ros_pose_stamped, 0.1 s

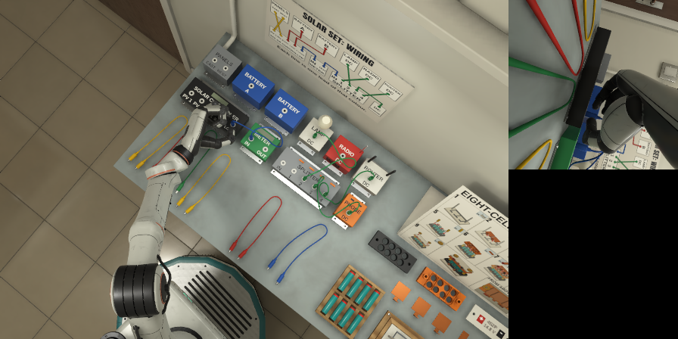R 663 392 52, 80 -47 -37, 52 85 6, 10, tips 24 44 155, 25 90 157, 9 61 105, -14 57 93, -30 56 85. Base. Camera 441 90 1404, 12 11 -99, 72 -70 1
pose: {position: {x: 0.6630, y: 0.3918, z: 0.0516}, orientation: {x: 0.242, y: 0.792, z: -0.129, w: 0.545}}
gripper: {position: 0.0097}
thumb: {thumb_x: 0.0240, thumb_y: 0.0445, thumb_z: 0.1549}
index: {index_x: 0.0250, index_y: 0.0895, index_z: 0.1569}
middle: {middle_x: 0.0087, middle_y: 0.0613, middle_z: 0.1049}
ring: {ring_x: -0.0139, ring_y: 0.0574, ring_z: 0.0933}
little: {little_x: -0.0301, little_y: 0.0556, little_z: 0.0849}
base: {forward: 0.0000, left: 0.0000, turn_left: 0.000}

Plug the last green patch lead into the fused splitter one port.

pose: {position: {x: 0.6567, y: 0.3955, z: 0.0593}, orientation: {x: 0.242, y: 0.792, z: -0.129, w: 0.545}}
gripper: {position: 0.0094}
thumb: {thumb_x: 0.0235, thumb_y: 0.0448, thumb_z: 0.1549}
index: {index_x: 0.0249, index_y: 0.0892, index_z: 0.1568}
middle: {middle_x: 0.0087, middle_y: 0.0615, middle_z: 0.1052}
ring: {ring_x: -0.0139, ring_y: 0.0574, ring_z: 0.0936}
little: {little_x: -0.0297, little_y: 0.0556, little_z: 0.0849}
base: {forward: -0.0002, left: 0.0001, turn_left: 0.000}
